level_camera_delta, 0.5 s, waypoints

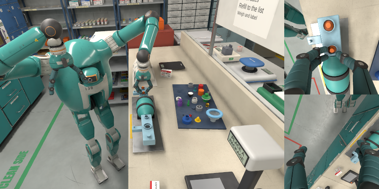R -334 369 668, 0 100 0, 76 0 65, 126, tips 0 -75 146, 12 74 147, -12 74 147. L -19 584 942, -4 100 6, 99 5 -13, 18, tips 0 19 145, 12 -18 147, -12 -15 146. Base. Camera 694, -2 54 84, 100 5 0

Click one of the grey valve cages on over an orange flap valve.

R500500500500500500500 L517480509500501499501t500500500i500501500m500499500 B500500500
